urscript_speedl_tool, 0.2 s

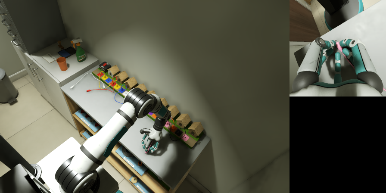R 86 1169 554, -32 81 -48, 46 58 67, 28, tips 0 -22 147, 21 -7 146, 13 18 146, -13 18 147, -20 -7 147. Base. Camera 1203, 4 77 64, 100 -6 0

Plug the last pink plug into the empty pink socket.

speedl(in_tool([0.004, 0.025, 0.043, 0.00, 0.00, 0.00]), a=5)
rq_move(209)
set_thumb([0.000, 0.000, 0.000])
set_index([0.000, 0.000, 0.000])
set_middle([0.000, 0.000, 0.000])
set_ring([0.000, 0.000, 0.000])
set_little([0.000, 0.000, 0.000])
set_base([0.000, 0.000, 0.00])
